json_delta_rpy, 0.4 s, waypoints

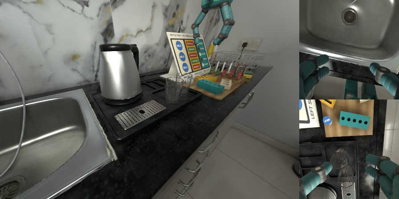R 384 -479 220, 0 0 -100, -100 0 0, 57, tips 0 -38 145, 12 37 147, -12 36 147. L 410 208 219, 1 -1 -100, 19 -98 1, 70, tips 0 44 146, 12 -42 147, -12 -42 147. Base. Head -38 30. Camera 179 -55 214, 68 -53 -50, -62 -79 0

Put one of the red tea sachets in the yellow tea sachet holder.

{"right": {"position": {"x": 0.3, "y": -0.6, "z": -0.5}, "index": {"index_x": 0.0, "index_y": 0.1, "index_z": -0.1}, "middle": {"middle_x": 0.0, "middle_y": -0.2, "middle_z": 0.2}}, "left": {"position": {"x": 0.5, "y": -1.2, "z": -0.2}, "grip": 0.56, "thumb": {"thumb_x": 0.0, "thumb_y": 0.3, "thumb_z": 0.0}, "index": {"index_x": 0.0, "index_y": -0.3, "index_z": 0.0}, "middle": {"middle_x": 0.0, "middle_y": -0.3, "middle_z": 0.0}}, "base": {"forward": -3.5, "left": -63.4, "turn_left": -0.2}, "head": {"pan": 0.8, "tilt": -0.5}}
